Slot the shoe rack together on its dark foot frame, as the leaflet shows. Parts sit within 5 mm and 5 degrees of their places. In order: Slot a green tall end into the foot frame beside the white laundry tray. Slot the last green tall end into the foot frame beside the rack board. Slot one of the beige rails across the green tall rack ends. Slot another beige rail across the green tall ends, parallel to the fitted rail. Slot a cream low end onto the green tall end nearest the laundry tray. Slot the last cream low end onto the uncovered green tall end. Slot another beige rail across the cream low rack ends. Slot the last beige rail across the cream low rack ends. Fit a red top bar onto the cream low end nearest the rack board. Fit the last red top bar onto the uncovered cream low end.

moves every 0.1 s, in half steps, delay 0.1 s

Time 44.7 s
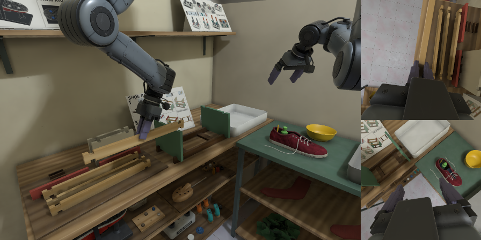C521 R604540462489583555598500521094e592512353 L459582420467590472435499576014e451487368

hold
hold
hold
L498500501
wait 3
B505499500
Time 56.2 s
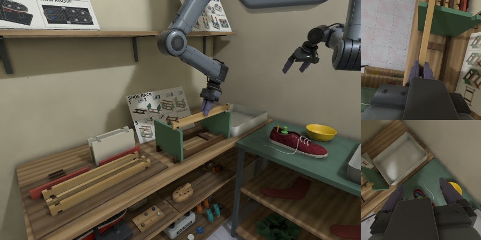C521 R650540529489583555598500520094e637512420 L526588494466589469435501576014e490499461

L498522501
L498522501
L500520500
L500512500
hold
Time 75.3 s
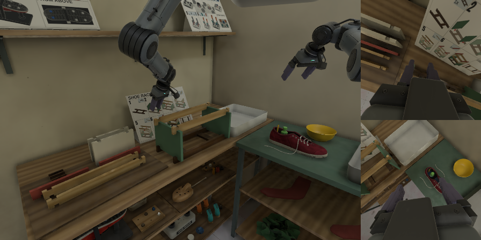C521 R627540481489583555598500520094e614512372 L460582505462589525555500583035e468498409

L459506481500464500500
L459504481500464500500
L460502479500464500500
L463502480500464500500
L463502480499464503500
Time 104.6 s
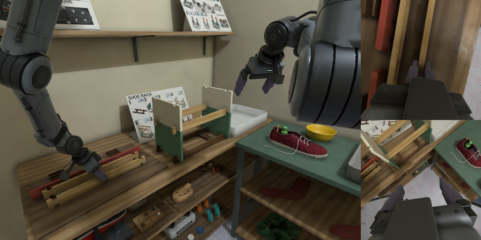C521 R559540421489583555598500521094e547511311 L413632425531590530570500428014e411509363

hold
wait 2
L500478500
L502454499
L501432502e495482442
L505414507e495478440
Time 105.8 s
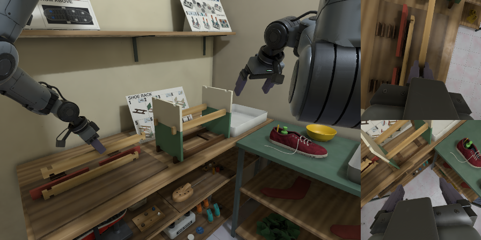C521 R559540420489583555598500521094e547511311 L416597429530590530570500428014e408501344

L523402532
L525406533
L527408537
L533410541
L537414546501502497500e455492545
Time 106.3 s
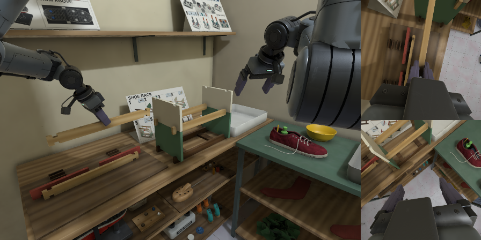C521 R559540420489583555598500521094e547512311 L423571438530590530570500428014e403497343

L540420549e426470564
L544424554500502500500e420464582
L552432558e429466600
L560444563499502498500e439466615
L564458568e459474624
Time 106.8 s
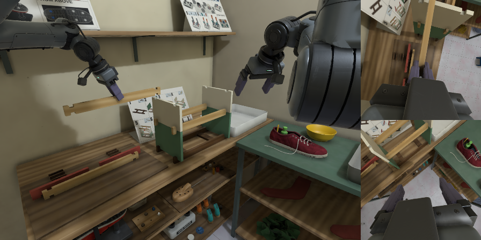C521 R559540420489583555598500521094e547511311 L436550453531590530569501427014e386491362

L568470573499502498500e478480628
L572484573500502500500e500490626
L571492574500502500500e528510609
L574500572e542516600
L574506572502502499500e548516593
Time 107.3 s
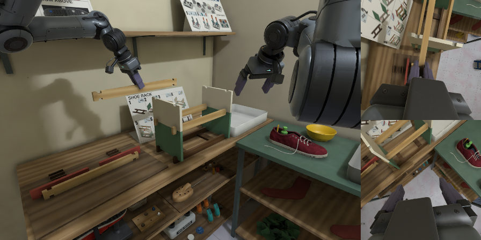C521 R559540420489583555598500521094e547511311 L455545473532590529567500426014e382487396

L571508574502502499500
L572508573
L575510574500502500500
L571510576
L571510574
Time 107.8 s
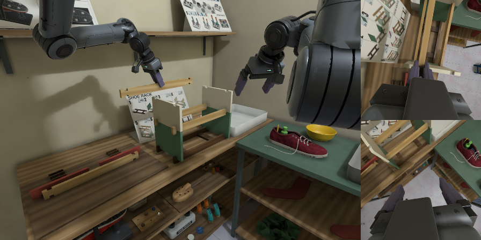C521 R559540420489583555598500521094e547512311 L475548494532591528566500425014e401494419

L572512571
L572514571502502499500
L570516572
L564516568
L557516560
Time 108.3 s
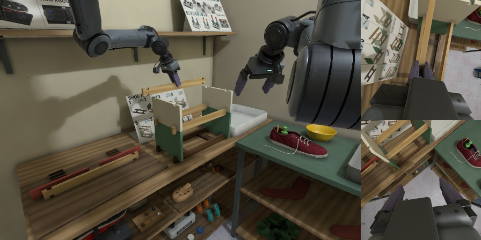C521 R559540420489583555598500521094e547512311 L495552514532590528565500424014e423494435

L540516543500500500500
L524516525
L511510511
L503504503
hold
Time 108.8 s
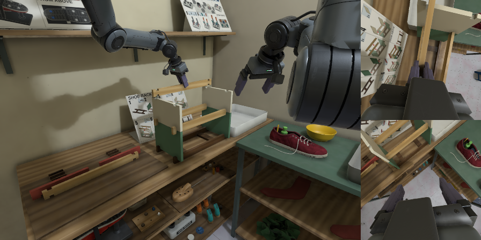C521 R559540420489583555598500521094e547512311 L503556523532590528565500424014e436490443

hold
hold
L497508503
L495516504502500499500
L496520501
L498522501
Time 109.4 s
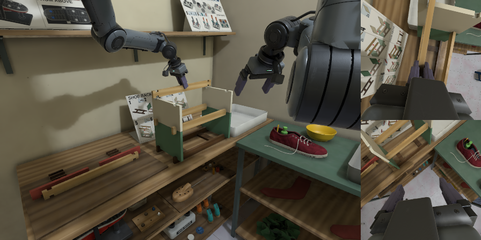C521 R559540421489583555598500521094e547512311 L502558523533590528565500424014e436491442

L501520502
L500518500
hold
L500504500
hold
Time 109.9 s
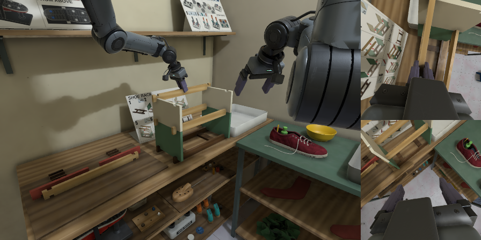C521 R559540421489583555598500521094e547512311 L502562523533590529565500424014e436492442

hold
L497504499500500500522
hold
hold
hold
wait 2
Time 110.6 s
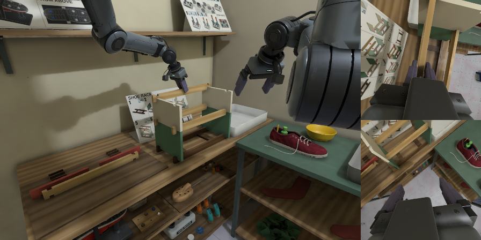C521 R559540420489583555598500521094e547512311 L502563524533590528565500424029e436492442

L500496500
L500482500
L497466499
L485458489
L469460475500500500488
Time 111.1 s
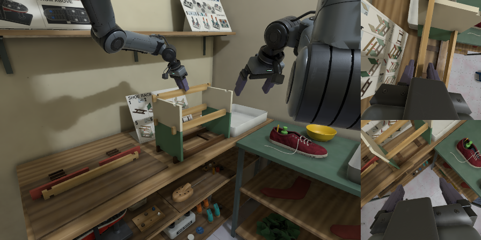C521 R559540421489583555598500521094e547512311 L502559523533590529565500424036e435491442

L450462459
L437462447
L425468438
L421478433497498499500
L421494432
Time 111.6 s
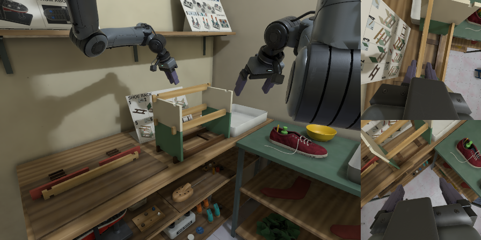C521 R559540421489583555598500521094e546512311 L487548511533590529565501424024e418494433

L421510432
L421522432500500500500
L423532433
L427542436
L428546439500498500500
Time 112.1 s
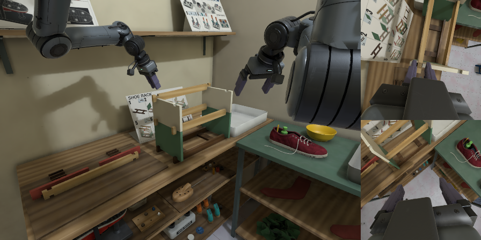C521 R559540420489583555598500521094e546512312 L465551492532590529566500425024e396493415

L428548439
L430550439500498500500e452478424
L431552441
L431556441500498500500
L429556441
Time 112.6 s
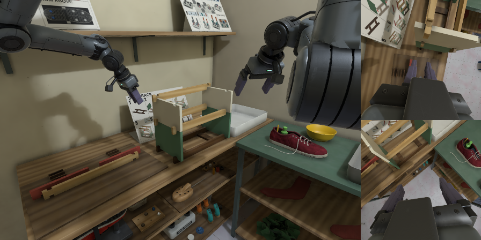C521 R559540420489583555598500521094e547512311 L446565474532590529567500426024e381486394

L431556441500498500500
L431554441
L432554440
L431556441
L431556441
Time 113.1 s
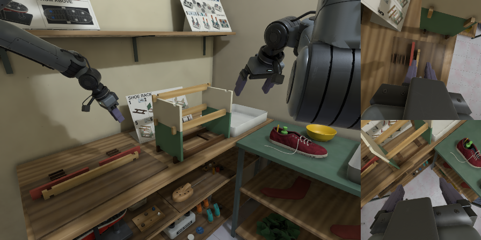C521 R559540420489583555598500521094e547512311 L426580458532590530568500427024e375480379

L433554442
L432556440500498500500
L432556440
L433556442
L437552447
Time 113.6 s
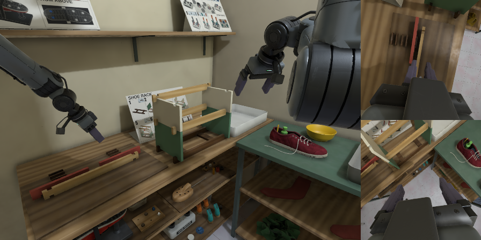C521 R559540420489583555598500521094e547512311 L407596441532590530569500427024e375478369

L444546453
L459534464
L473522478
L485512489
hold
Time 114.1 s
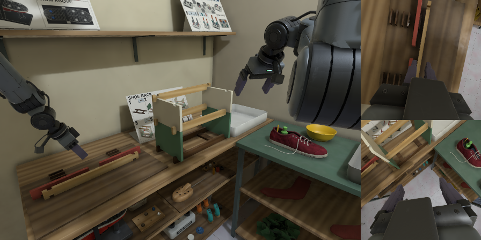C521 R559540421489583555598500521094e547512311 L394607429532590530569500427024e377481367

L500500500
L500500500
hold
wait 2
L507520508
L516544515
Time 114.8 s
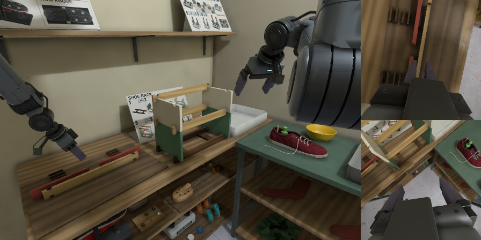C521 R559540420489583555598500521094e547512311 L393608429532590530569500427024e377481367

L525562521
L526570522
L526568522
L523562521500500500500
L516548515
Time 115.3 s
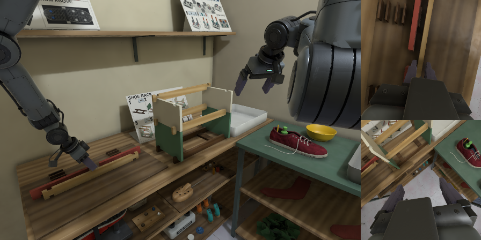C521 R559540421489583555598500521094e547511311 L400626435532590530569500427024e388496377

L512532510
L504516505
L501506502
hold
L500500500500500500476
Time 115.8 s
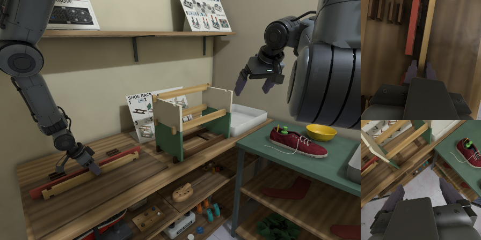C521 R559540420489583555598500521094e547511311 L402632437532590530569500427024e395502384

hold
hold
hold
hold
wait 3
L500478500
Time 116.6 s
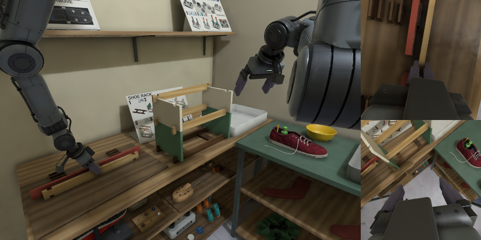C521 R559540421489583555598500521094e547512311 L402632437532590530569500427014e395502384

L502452499
L504428499
L511410502
L521402505
L527398505
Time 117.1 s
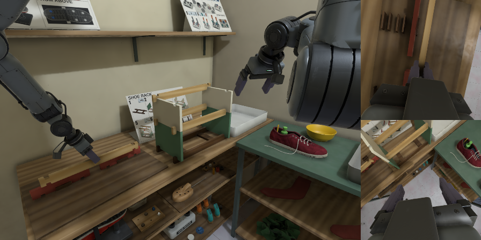C521 R559540420489583555598500521094e547512311 L404614437531590530569500428014e384492373

L534400504
L536400506
L541402508
L544402509
L545404511
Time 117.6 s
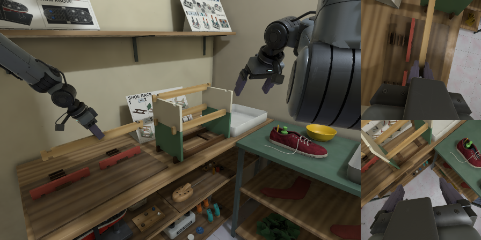C521 R559540421489583555598500521094e547512311 L414586438531590530569500427014e373474366

L547406510
L552410513501502497500e501492480
L557414515e520526467
L563418519500502500500e526544479
L567424526e513534518
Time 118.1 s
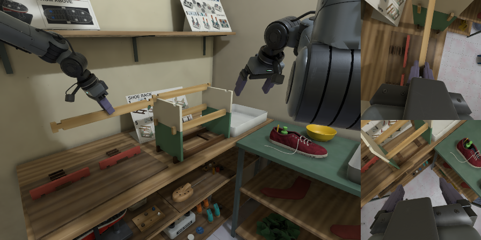C521 R559540420489583555598500521094e546512311 L428561442532590530568500427014e371468361

L575436536
L581450540499502498500
L586464542
L587476544
L585482545502502499500
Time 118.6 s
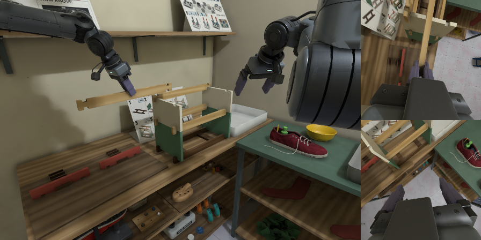C521 R559540421489583555598500521094e547512311 L450546452532590529567500426014e372476378

L584488547e543542593
L587494549
L590498552
L594500550499502498500
L594502552
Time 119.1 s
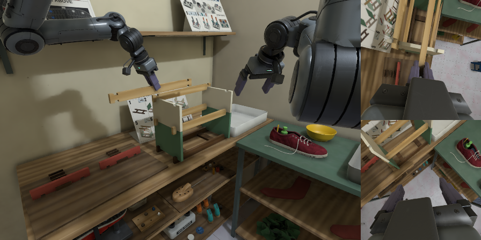C521 R559540420489583555598500521094e547511311 L474545466533590529567500425014e386489403

L594506552
L594510550
L591512549
L589512550
L589514550502502499500
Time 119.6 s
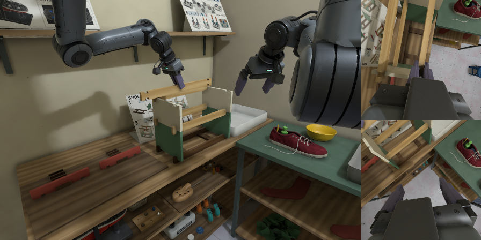C521 R559540420489583555598500521094e547511311 L500548480533590529566500425014e412500420

L589516550
L584516547
L578518543
L558518534
L536516521
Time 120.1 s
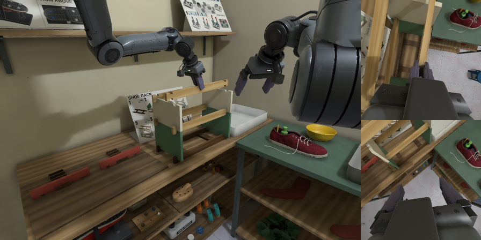C521 R559540421489583555598500521094e547511311 L524553493534590529565500424014e435501431

L517512511
L506506504
hold
hold
hold
L500510500
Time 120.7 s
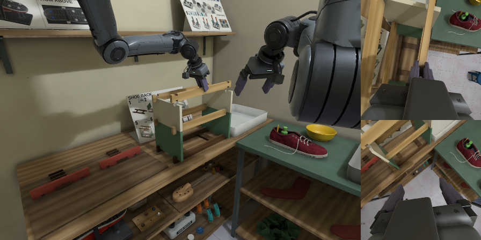C521 R559540420489583555598500521094e547511311 L527555495534589529565500424014e439500433

L500522500
L500524500
L500522500501500502500
L498522501
L500520500
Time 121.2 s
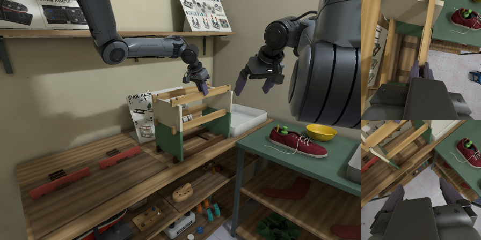C521 R559540421489583555598500521094e547511311 L527561496533590529565501424014e439500432

L500512500
hold
hold
L499504498500500500522
hold
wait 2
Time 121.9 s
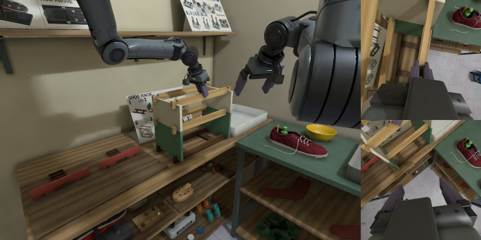C521 R559540421489583555598500521094e547511311 L527562496533590529565500424015e440501432

L500502500
hold
L498496501
L500480500
L498466501500498500500
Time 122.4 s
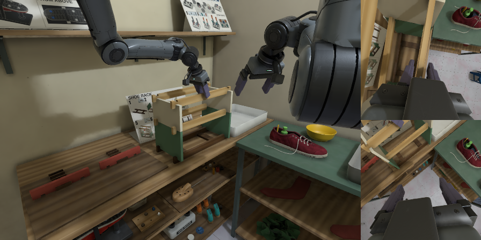C521 R559540420489583555598500521094e547511311 L527562495533590529565501424036e440501432

L492464497500492500500
L481470488500484500500
L470474482500476500500
L461474483498468501500
L458476479500464500500
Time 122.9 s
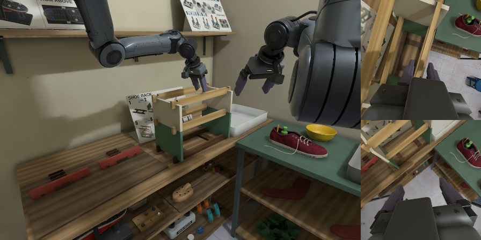C521 R559540420489583555598500521094e547511311 L522553493528590534576500435036e437502429

L455478478500464500500
L453482477500464500500
L455482478500464500500
L455486476500464500500
L453488477500464500500
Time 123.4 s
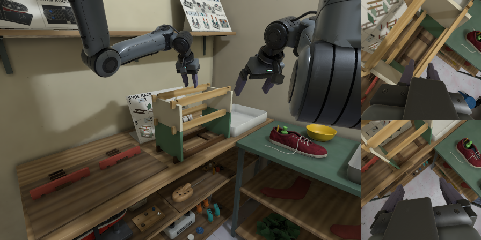C521 R559540421489583555598500521094e547511311 L509547486516590542594500465036e435509418

L450492476498464501500
L448498475498464501500
L446504476501464502500
L444508476501462502500
L441514475500462500500
